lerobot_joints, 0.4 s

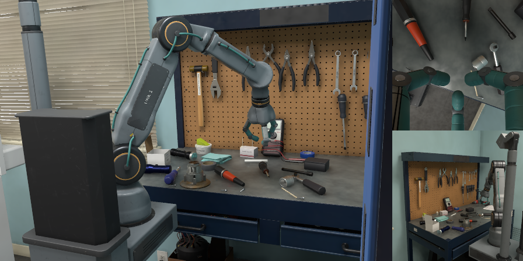R joints 48 20 102 6 56 19, 443 -331 174, 32 4 -95, -9 -99 -7, 24, tips 0 -21 132, 17 10 133, -17 11 132. Torso joints 533. Camera -842 -600 498, 91 37 -21, 37 -93 -5
{"j1.pos": 48.5, "j2.pos": 20.2, "j3.pos": 102.2, "j4.pos": 5.9, "j5.pos": 56.4, "j6.pos": 19.4, "grip.pos": 17, "thumb_x.pos": 0.0, "thumb_y.pos": -20.6, "thumb_z.pos": 132.3, "index_x.pos": 17.1, "index_y.pos": 9.8, "index_z.pos": 132.6, "middle_x.pos": -17.2, "middle_y.pos": 10.6, "middle_z.pos": 132.2, "t1.pos": 532.8}

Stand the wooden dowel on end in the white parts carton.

{"j1.pos": 49.7, "j2.pos": 30.6, "j3.pos": 92.4, "j4.pos": -13.1, "j5.pos": 63.6, "j6.pos": 39.9, "grip.pos": 17, "thumb_x.pos": 0.0, "thumb_y.pos": -20.0, "thumb_z.pos": 132.0, "index_x.pos": 17.3, "index_y.pos": 9.9, "index_z.pos": 132.7, "middle_x.pos": -17.3, "middle_y.pos": 10.8, "middle_z.pos": 132.3, "t1.pos": 532.8}
